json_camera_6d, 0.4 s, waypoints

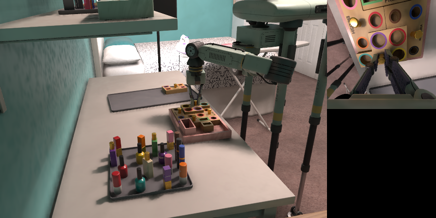R 151 -35 1272, 4 92 40, -100 4 1, 15. Base. Camera 1344, -4 -92 -39
{"arm": {"position": [0.151, -0.035, 1.272], "rotation": [0.002, 0.397, -0.918, -0.999, 0.040, 0.015], "gripper": 0.015}, "base": [0.000, 0.000, 0.000]}

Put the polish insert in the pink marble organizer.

{"arm": {"position": [0.152, -0.026, 1.276], "rotation": [0.012, 0.395, -0.919, -0.999, 0.042, 0.005], "gripper": 0.008}, "base": [0.000, 0.000, 0.000]}
